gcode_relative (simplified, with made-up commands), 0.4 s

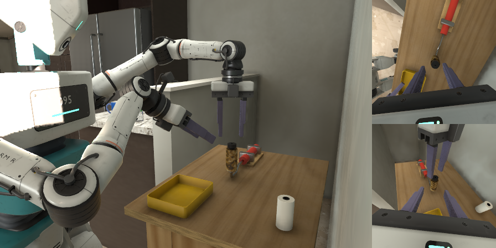R 473 192 175, 53 62 -58, 76 -66 0, 64. L 546 278 167, -1 0 -100, 98 21 -1, 56. Base. Camera 641 -568 391, -27 94 -22, 96 28 -2

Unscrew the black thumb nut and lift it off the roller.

T2 G91 G1 X3.1 Y0.0 Z-13.2 A0.0 B0.1 C0.0 S44.9
